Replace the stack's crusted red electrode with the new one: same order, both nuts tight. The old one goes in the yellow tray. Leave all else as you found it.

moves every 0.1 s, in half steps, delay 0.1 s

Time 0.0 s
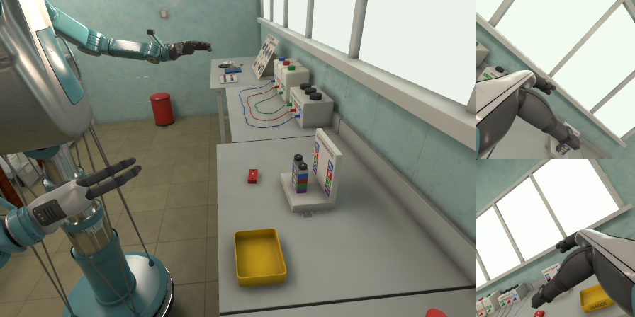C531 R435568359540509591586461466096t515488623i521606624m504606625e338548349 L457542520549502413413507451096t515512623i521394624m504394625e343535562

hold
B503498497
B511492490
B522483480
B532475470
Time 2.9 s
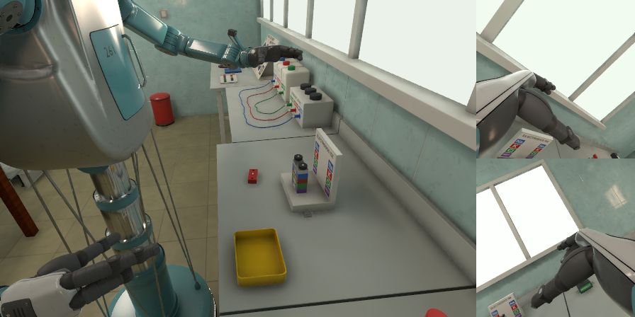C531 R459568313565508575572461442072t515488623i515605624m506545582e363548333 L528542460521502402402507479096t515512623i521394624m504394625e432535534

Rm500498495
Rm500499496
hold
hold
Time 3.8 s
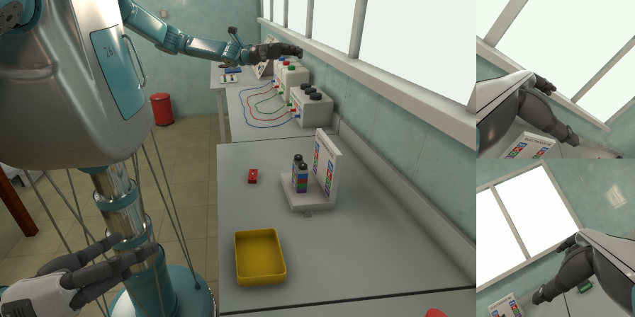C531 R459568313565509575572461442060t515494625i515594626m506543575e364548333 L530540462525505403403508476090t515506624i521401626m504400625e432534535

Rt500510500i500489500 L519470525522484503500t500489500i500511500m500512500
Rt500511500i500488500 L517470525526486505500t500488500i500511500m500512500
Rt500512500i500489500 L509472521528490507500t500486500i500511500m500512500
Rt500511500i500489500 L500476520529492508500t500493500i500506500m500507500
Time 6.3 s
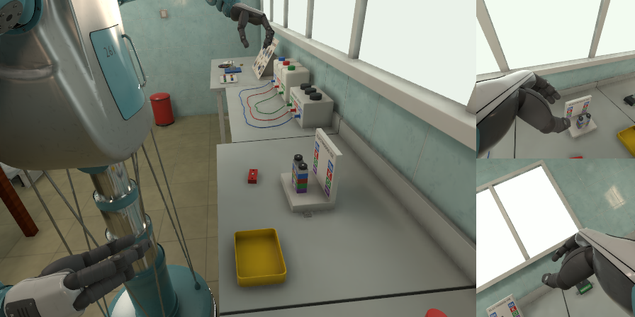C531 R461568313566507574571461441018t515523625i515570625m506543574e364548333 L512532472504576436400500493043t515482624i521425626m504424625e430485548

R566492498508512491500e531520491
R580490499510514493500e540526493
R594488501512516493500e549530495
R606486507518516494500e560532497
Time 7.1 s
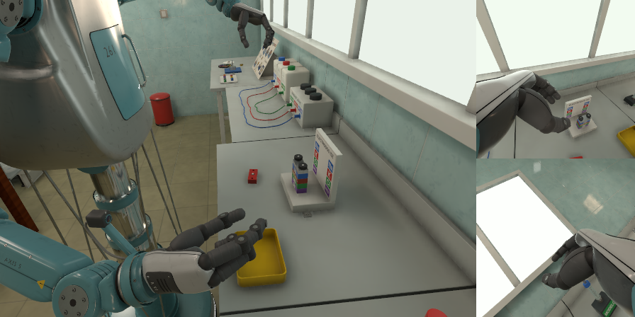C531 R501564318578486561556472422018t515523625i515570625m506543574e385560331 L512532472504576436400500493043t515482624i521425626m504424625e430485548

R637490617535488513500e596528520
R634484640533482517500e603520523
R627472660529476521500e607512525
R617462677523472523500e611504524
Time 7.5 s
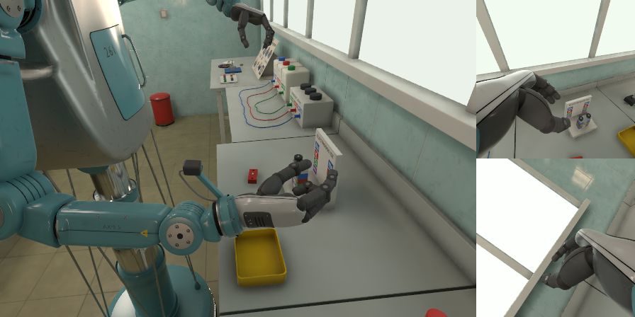C531 R530560343573478565566498425018t515523625i515570625m506543574e405566335 L512532472504576436400500493043t515482624i521425626m504424625e430485548

R602452691514468525500
R583448695502464526500
R566446689489464526500
R546450676475464524500
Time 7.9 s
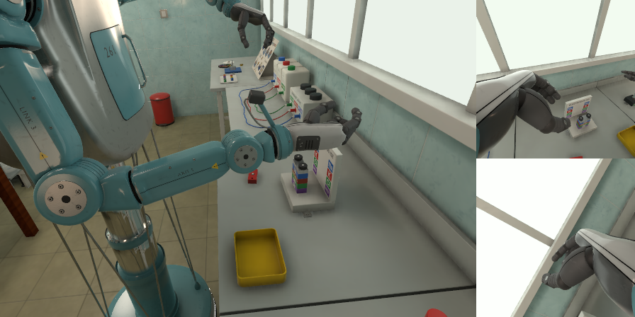C531 R549551383560484579580515442018t515523625i515570625m506543574e429565341 L512532472504576436400500493043t515482624i521425626m504424625e430485548

R526454663461464522500e610450512
R507462645452464519500e602442513
R492468629445464517500
R481478607441466515500
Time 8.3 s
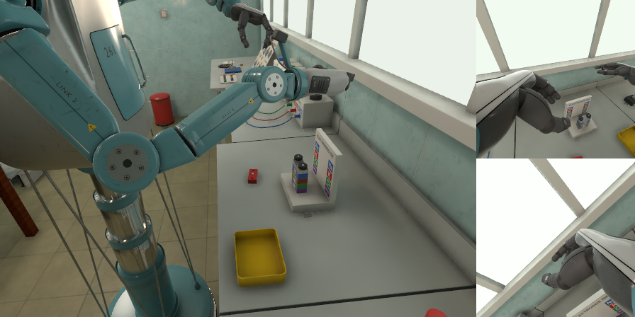C531 R553543416538516591590514459018t515523625i515570625m506543574e452556344 L512532472504576436400500493043t515482624i521425626m504424625e430485548

R473486583438468512500
R472492556433470508500e572422508
R475494527427472503500e564418504
R479492499422470499500e555418503
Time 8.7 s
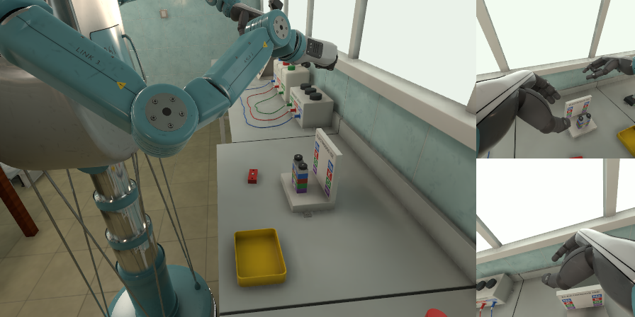C531 R547542431517559579597506475018t515523625i515570625m506543574e468541347 L512532472504576436400500493043t515482624i521425626m504424625e430485548

R480490477422468496500e544426505
R485486464428470497500e535434503
R487482460436472498500
R490480460444476500500
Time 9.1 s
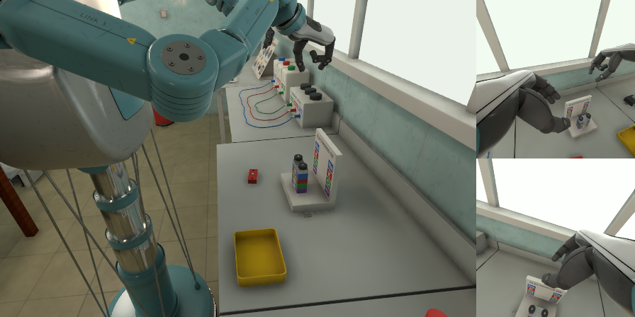C531 R543541425505591540600496497018t515523625i515570625m506543574e478525348 L512532472504576436400500493043t515482624i521425626m504424625e430485548

R489480463453478501500
R490482467461482502500
R491484472470486503500
R494486479477490503500
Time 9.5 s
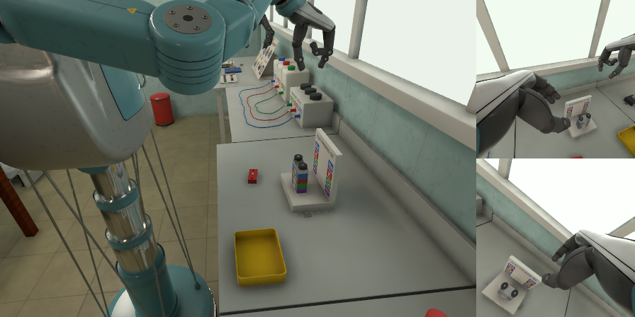C531 R541537416501600509599498513018t515523625i515570625m506543574e482515348 L512532472504576436400500493043t515482624i521425626m504424625e430485548

R498492487486494501500
R498496494493496500500
hold
hold
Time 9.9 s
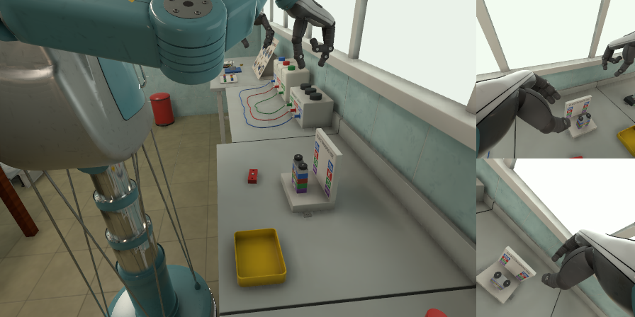C531 R540536413500600500598500517018t515523625i515570625m506543574e483512348 L512532472504576436400500493043t515482624i521425626m504424625e430485548

hold
R501502502e498510504 L500502500
R501510502e499522508 L501510502e500518503
R500522500e499534508 L501520502e500540503
R500532500e500546507 L501532502e498554504
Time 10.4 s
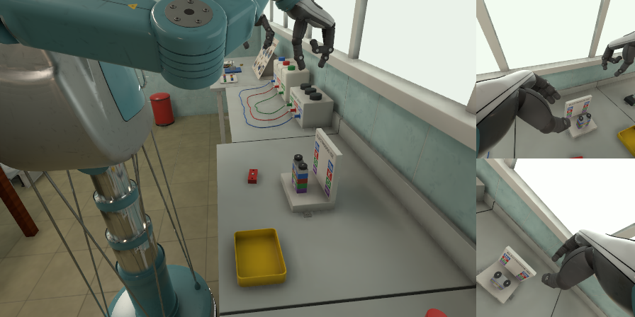C531 R540537413500600500598500517018t515523625i515570625m506543574e483514349 L512534472504576436400500493043t515482624i521425626m504424625e430487548

R500538500e500554507 L500540500e500562503
R500548500e500558507 L500546500e501564504
R500552500e499558506 L500550500e501562502
R500548500e501554504 L500546500e501556502
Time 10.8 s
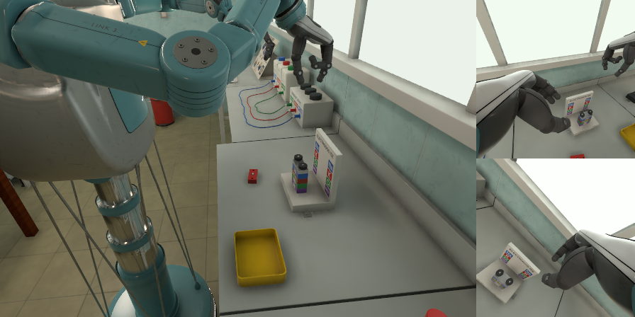C531 R540546413500600500598500517018t515523625i515570625m506543574e483524350 L512543472504576436400500493043t515482624i521425626m504424625e430499549

R500542500e504550505 L500544500e501552502
R501540502e504550505 L500542500e501552502
R501542502e504550505 L502542499e504554502
R500540500e505548504 L500540500e504552502
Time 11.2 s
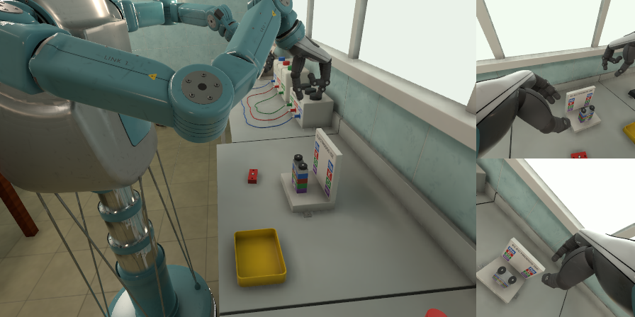C531 R540556413500600500598500517018t515523625i515570625m506543574e483536351 L512552472504576436400500493043t515482624i521425626m504424625e430511549

R500542500e505552504 L500542500e502552503
R500544500e505554504 L500544500e502554503
R500546500e505556504 L500546500e504556502
R502548499e505556504 L500546500e502556503
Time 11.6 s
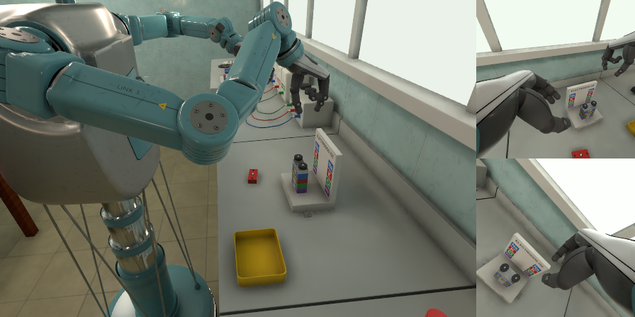C531 R540565413500600500598500517018t515523625i515570625m506543574e484547351 L512561472504576436400500493043t515482624i521425626m504424625e431522550

R500544500e506554505 L500544500e504554502
R500542500e506552505 L500542500501500502500e504552502
R500544500e505552504 L500544500e504552502
R500542500500500503500e505550504 L500542500e502550503
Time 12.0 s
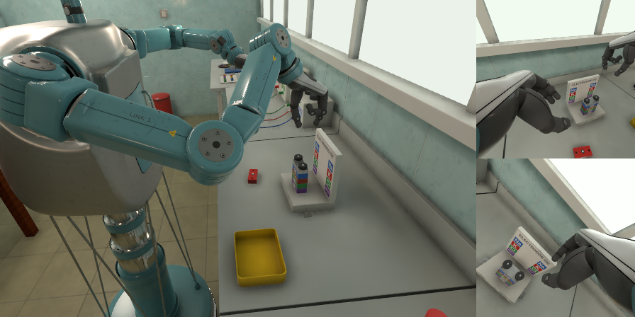C531 R540574413500600500599500517018t515523625i515570625m506543574e485558352 L512570472504577436400499493043t515482624i521425626m504424625e431533550

R500540500e508548504 L500540500e502548503
R500542500500500500500e507552502 L500544500e502550503
R500544500e507554502 L500544500e502550503
R500542500e506554505 L500542500e502550503
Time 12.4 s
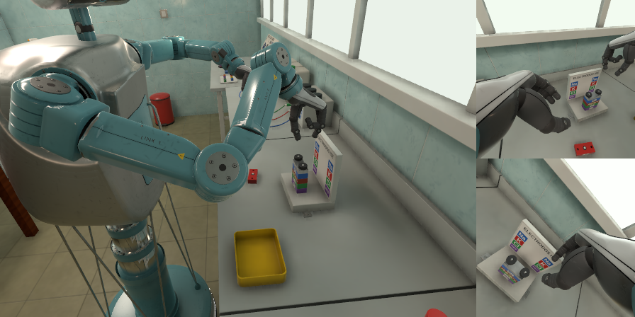C531 R540583413499600500599501517018t515523625i515570625m506543574e486569353 L512580472504577436400499493043t515482624i521425626m504424625e432544551

R500538500e508552507 L500538500e502548503
R500540500e506552505 L500540500e502550503
R500540500e506552505 L500540500e502550503
R500536500e508552507 L500536500e502548503
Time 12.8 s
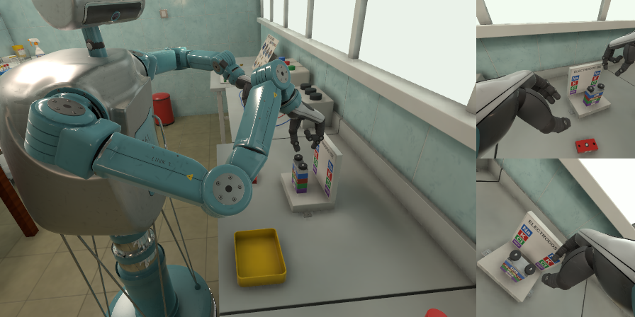C531 R540592413499600500599501517018t515523625i515570625m506543574e488580354 L512588472504577436400499493043t515482624i521425626m504424625e432554552

R498528501e512548509 L499528498e502546503
R498518501e509536508 L500518500499500498500e501536502
Re503522508 Le498522501
hold
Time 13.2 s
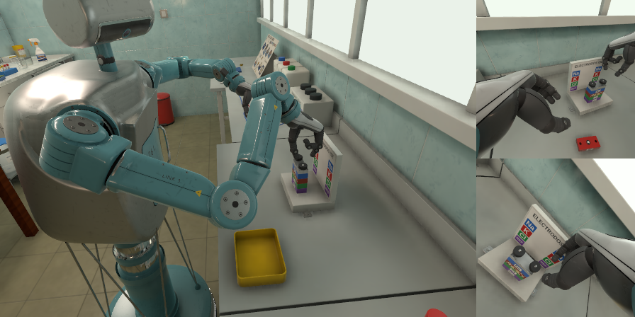C531 R540597413499600500599501517018t515523625i515570625m506543574e490590355 L512593472504576436400500493043t515482624i521425626m504424625e433564552

L497502500
hold
hold
hold
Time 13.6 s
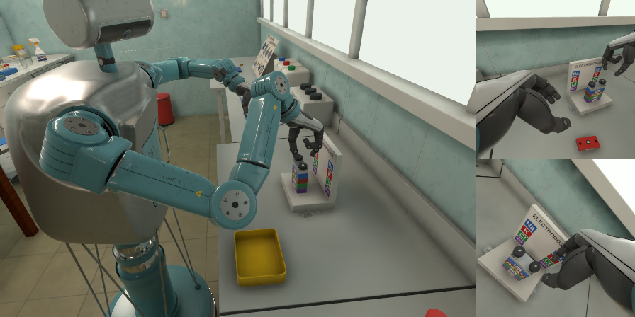C531 R540597413500600500599501517018t515523625i515570625m506543574e490591356 L512593472504576436400500493043t515482624i521425626m504424625e433564552

R495518496e495506484
R492534493500500497500e493510470
R491542492e487516470
R491542492e486520478
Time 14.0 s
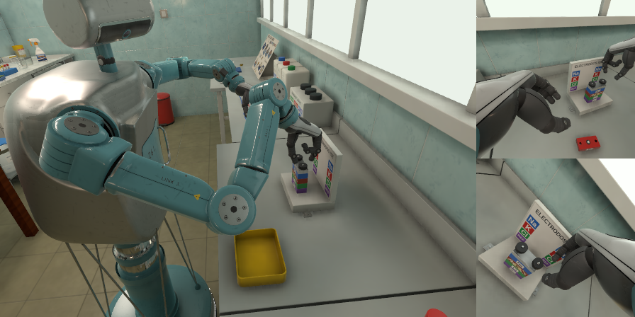C531 R539602412501600500599499517018t515523625i515570625m506543574e488593352 L512593472504576436400500493043t515482624i521425626m504424625e433564552

R492536496
R492530506
R489516546e505496526
R488506587e523468550 L500500500
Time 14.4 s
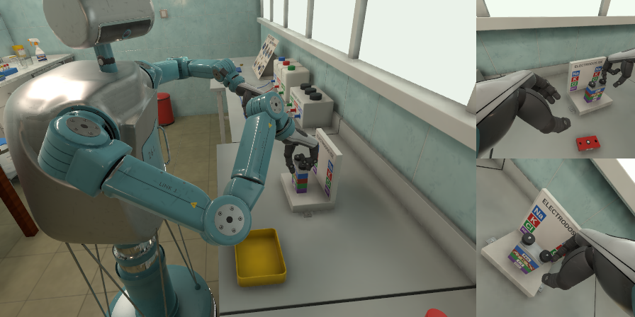C531 R537608413501600500599499517019t515523625i515570625m506543574e486595350 L512593472504576436400500493043t515482624i521425626m504424625e433564552

R486502616e534446565
R493502613500500500500e528446569
R526498571
R551498527i501493499
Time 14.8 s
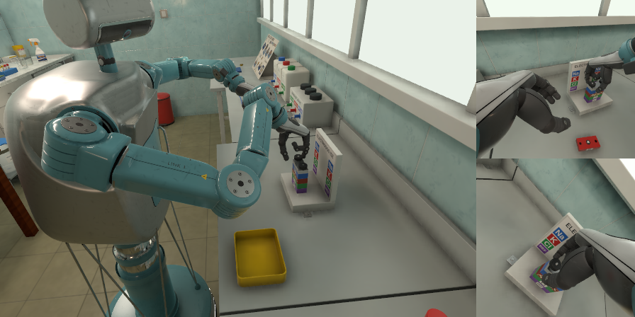C531 R536609434501600500599499517020t515523625i515573626m506543574e492587362 L512593472504577436400500493043t515482624i521425626m504424625e433564552

R551498461i500498500
R529500413
R517500384
R512502380t491509499e488510398
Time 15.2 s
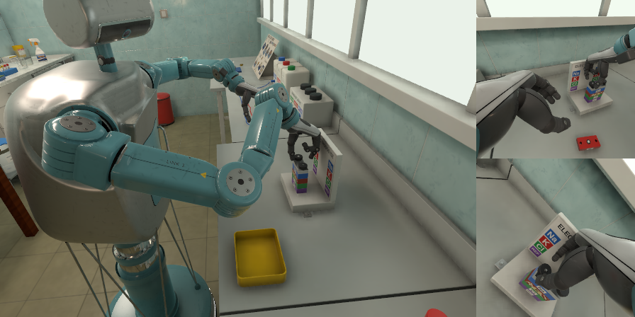C531 R544608425501600500599499517024t519518625i515570625m506543574e493585360 L511593473504576436400500493043t515482624i521425626m504424625e432564552

R473502425t496504499
R448502464t490509499
R447502536t497504499
R468500587t500501500e513494570
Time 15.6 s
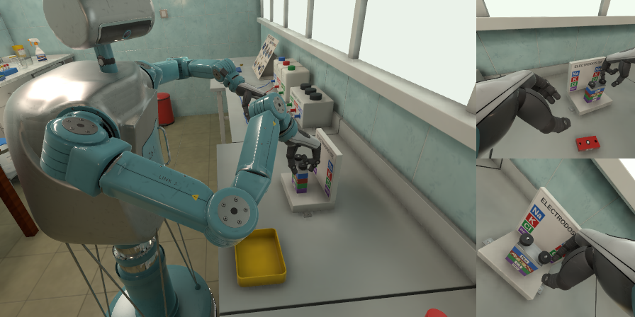C531 R538608413501600501599499517018t515524624i515570626m506543574e490588344 L512593472504576436400500493043t515482624i521425626m504424625e433564552

R484498618e522470589
R492500614t500499500i502491499e518466589
R530498573e511470564
R557500529i502490499
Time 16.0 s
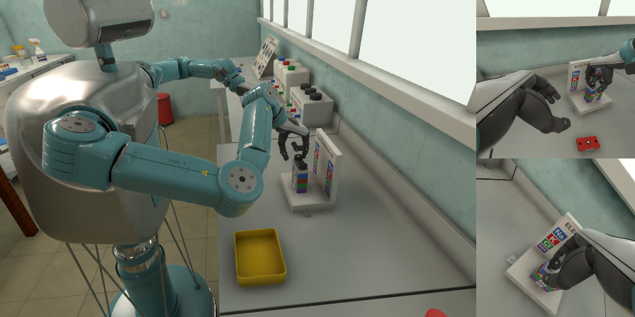C531 R536608434501600500599499516020t515524624i515574626m506543574e493584360 L512593472504577436400500493043t515482624i521425626m504424625e433564552

R557500462i500498500
R532500413i499501500
R518500381
R514502376t491509499i500501500 L502500496
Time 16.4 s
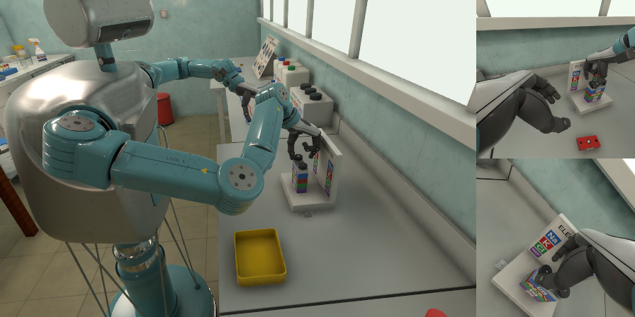C531 R544608425501600500599499517025t521517625i515570625m506543574e494582359 L511593473504576436400500493043t515482624i521425626m504424625e432564552

R473504425t495505499e483510425
R445502464t490509499
R444502535t495505500
R470500586t499501500
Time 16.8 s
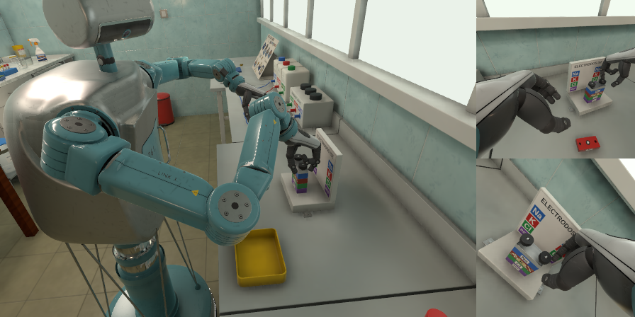C531 R538608413501600501599499516019t515523624i515570625m506543574e490585343 L512593472504576436400500493043t515482624i521425626m504424625e433564552

R484500618
R492500614t501499500i502491499
R528498574i501496499
R557498529i502490499e510474533
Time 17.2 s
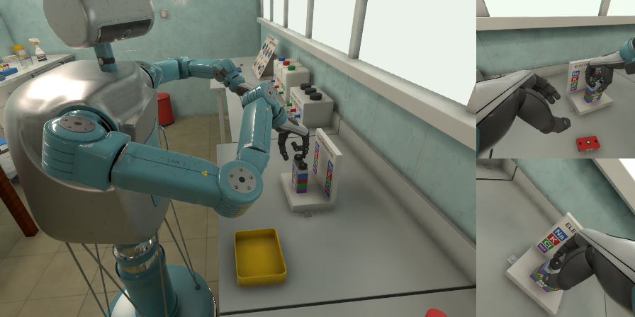C531 R536608434500600500599500516020t515524624i515574626m506543574e493584360 L512593472504577436400500493043t515482624i521425626m504424625e433564552

R558498461i500498500
R533500412i499500500
R518500381t495502500
R514502376t488509499i500501500
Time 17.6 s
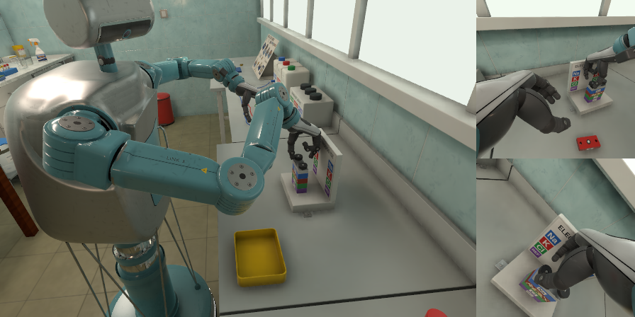C531 R544608425501600500599499517025t522516625i515570625m506543574e494582359 L511593473504576436400500493043t515482624i521425626m504424625e433564552

R473504425
R445502464t490510499e486512455
R444502535t496505499e501504517
R468500587t499501500e513496570
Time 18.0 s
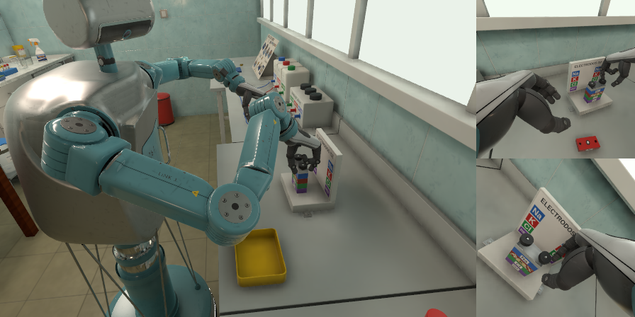C531 R537608414501600500599499516019t515524624i515573625m506543574e491585344 L512593472504576436400500493043t515482624i521425626m504424625e433564552

R484500618t500499500
R492500614i502491499
R528498574i501496500
R557498529i501491499
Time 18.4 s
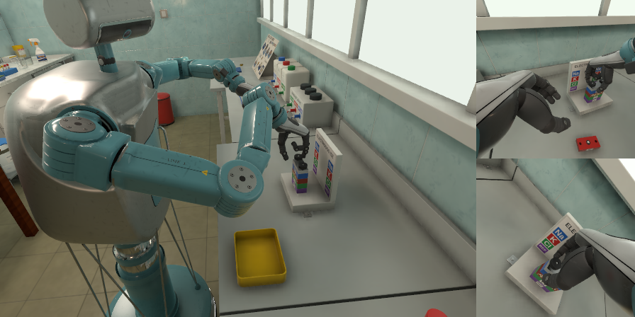C531 R536608434500600500599500516020t515523624i515574625m506543574e493583360 L512593472504577436400500493043t515482624i521425626m504424625e433564552

R557498462i500498500
R533500412
R518502381i500501500e493508398
R514502376t491509499
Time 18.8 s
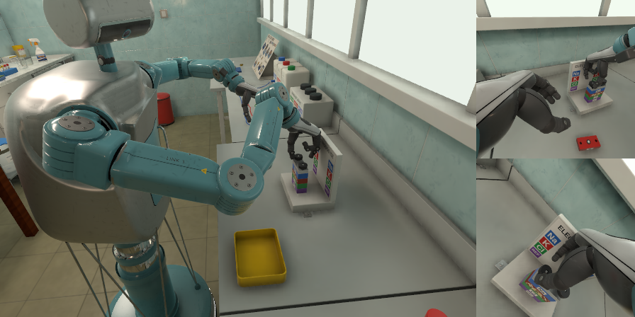C531 R544608425501600500599499517025t521516625i515570625m506543574e494582359 L511593473504576436400500493043t515482624i521425626m504424625e433564552

R473502425t495505499
R445502464t490510499
R444502535t495505499
R468500587t499501500
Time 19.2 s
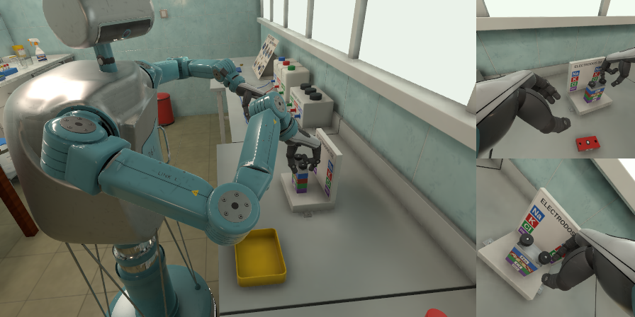C531 R537608414501600500599499516019t516524624i514573625m506543574e491585345 L512593472504577436400500493043t515482624i521425626m504424625e433564552

R483500616
R493500613t500499501i501491500e514482598
R530498573i501496500
R557498529i502490499
